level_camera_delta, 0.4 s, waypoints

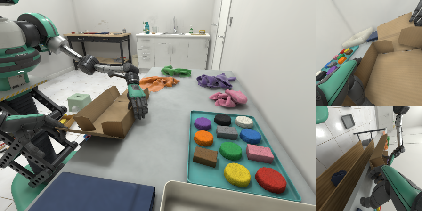R -344 357 399, 65 73 -23, 28 6 96, 62, tips 15 8 124, 21 86 125, 4 85 125, -11 78 121, -28 94 107. L -121 389 648, -9 96 -25, -43 19 88, 96, tips 10 27 114, 21 -119 115, 4 -120 117, -12 -121 113, -28 -116 93. Base. Camera 1228, 0 47 88, 100 0 0

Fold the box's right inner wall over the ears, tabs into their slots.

R533457537522504517510t500495500i500505500m500505500r490521499l519496498 L498511499497502498500t499494504i502502501m500500500r500500500l500498499 B500500500
